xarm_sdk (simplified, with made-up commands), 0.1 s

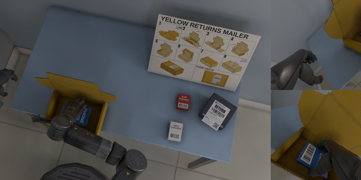R 431 0 838, -1 1 -100, 100 1 -1, 79, tips 15 2 124, 21 96 125, 4 96 125, -13 97 122, -28 93 108. L 469 284 896, 7 1 -100, -98 19 -7, 57, tips 15 -11 124, 21 -83 125, 4 -83 125, -12 -83 121, -27 -85 109. Base. Camera 189 -330 2082, 31 7 -95, 24 -97 1
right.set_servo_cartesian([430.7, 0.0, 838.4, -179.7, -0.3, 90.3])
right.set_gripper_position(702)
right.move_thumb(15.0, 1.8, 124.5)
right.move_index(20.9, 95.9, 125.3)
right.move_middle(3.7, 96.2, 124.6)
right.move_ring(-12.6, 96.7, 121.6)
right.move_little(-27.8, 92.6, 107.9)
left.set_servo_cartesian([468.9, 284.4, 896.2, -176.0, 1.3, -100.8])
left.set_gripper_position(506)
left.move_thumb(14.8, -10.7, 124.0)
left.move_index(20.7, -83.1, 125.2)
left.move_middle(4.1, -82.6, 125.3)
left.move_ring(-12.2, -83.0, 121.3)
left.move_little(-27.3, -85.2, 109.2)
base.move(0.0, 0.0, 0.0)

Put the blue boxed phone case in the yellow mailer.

right.set_servo_cartesian([432.8, -1.1, 804.4, -179.8, -0.4, 90.4])
right.set_gripper_position(569)
right.move_thumb(14.6, 19.9, 124.5)
right.move_index(20.8, 85.5, 126.3)
right.move_middle(3.7, 89.0, 124.6)
right.move_ring(-12.6, 95.0, 121.8)
right.move_little(-27.9, 92.6, 107.9)
left.set_servo_cartesian([468.8, 283.7, 896.4, -175.9, 1.3, -100.9])
left.set_gripper_position(511)
left.move_thumb(14.8, -11.3, 124.1)
left.move_index(21.4, -83.8, 124.9)
left.move_middle(4.2, -82.3, 125.3)
left.move_ring(-12.2, -83.1, 121.3)
left.move_little(-27.2, -84.4, 109.2)
